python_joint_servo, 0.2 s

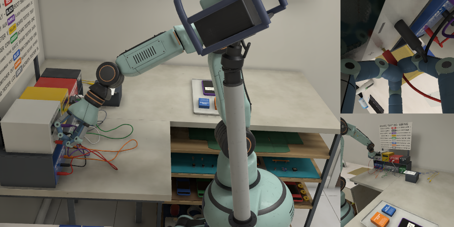R joints -27 -1 109 32 29 154, 446 304 1002, 37 55 -75, -78 -26 -58, 0, tips 0 -2 126, 9 4 134, -10 2 135. Torso joints 114. Base. Camera -116 1117 1683, 24 -83 -51, -95 -31 6
arm.servo_j([-0.466, -0.022, 1.900, 0.566, 0.505, 2.692])
arm.gripper.move(0.000)
arm.move_thumb(0.000, -0.002, 0.126)
arm.move_index(0.009, 0.004, 0.134)
arm.move_middle(-0.010, 0.002, 0.135)
torso.move(0.114)
base.move(0.000, 0.000, 0.000)

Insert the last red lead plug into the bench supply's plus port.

arm.servo_j([-0.459, 0.010, 1.859, 0.567, 0.511, 2.688])
arm.gripper.move(0.019)
arm.move_thumb(0.000, 0.006, 0.119)
arm.move_index(-0.020, -0.012, 0.104)
arm.move_middle(0.020, -0.012, 0.103)
